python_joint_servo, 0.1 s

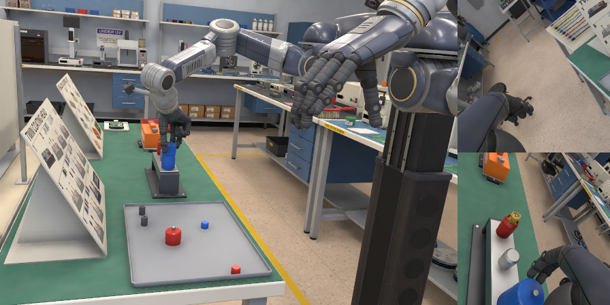R joints 34 100 -115 75 95 -104 161, 475 -316 1002, -1 0 -100, -57 -82 1, 49, tips 15 15 124, 24 79 126, 7 79 125, -10 41 65, -21 39 59. L joints 94 88 -46 112 94 -96 18, 361 381 1226, 0 0 -100, -100 0 0, 96, tips 15 12 123, 21 -106 124, 4 -106 125, -13 -107 122, -28 -104 102. Torso joints 645. Base. Camera 664 867 1314, -29 -92 -26, -96 28 8
right.servo_j([0.600, 1.738, -2.010, 1.313, 1.654, -1.821, 2.806])
right.gripper.move(0.049)
right.move_thumb(0.015, 0.015, 0.124)
right.move_index(0.024, 0.079, 0.126)
right.move_middle(0.007, 0.079, 0.125)
right.move_ring(-0.010, 0.041, 0.065)
right.move_little(-0.021, 0.039, 0.059)
left.servo_j([1.647, 1.543, -0.800, 1.962, 1.642, -1.680, 0.314])
left.gripper.move(0.096)
left.move_thumb(0.015, 0.012, 0.123)
left.move_index(0.021, -0.106, 0.124)
left.move_middle(0.004, -0.106, 0.125)
left.move_ring(-0.013, -0.107, 0.122)
left.move_little(-0.028, -0.104, 0.102)
torso.move(0.645)
base.move(0.000, 0.000, 0.000)

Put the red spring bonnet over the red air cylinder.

right.servo_j([0.599, 1.752, -2.013, 1.313, 1.665, -1.821, 2.807])
right.move_thumb(0.014, 0.014, 0.124)
right.move_ring(-0.010, 0.041, 0.066)
left.servo_j([1.647, 1.542, -0.800, 1.963, 1.642, -1.680, 0.314])
